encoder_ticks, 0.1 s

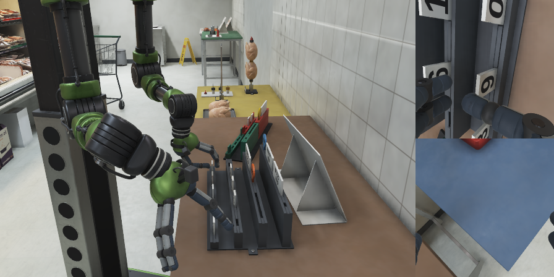R joints 47 1 104 49 -88 63, 493 -503 213, 51 -27 -81, -46 -89 0, 126, tips 0 -75 146, 12 74 147, -12 74 147. L joints -46 -15 105 5 -92 63, 339 39 79, 54 16 -83, -79 -24 -56, 12, tips 0 -12 133, 12 -41 147, -12 -41 146. Torso joints 838. Base. Camera 666 -1011 622, -27 89 -37, 96 28 -2
2583,2064,3232,2604,1046,2770,126,0,-75,146,12,74,147,-12,74,147,1524,1873,3242,2106,998,2764,12,0,-12,133,12,-41,147,-12,-41,146,838,0,0,2048

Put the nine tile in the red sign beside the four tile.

2582,2064,3231,2603,1046,2770,126,0,-75,146,12,74,147,-12,74,147,1526,1876,3238,2108,1001,2759,12,0,-12,133,12,-41,147,-12,-41,146,838,0,0,2048
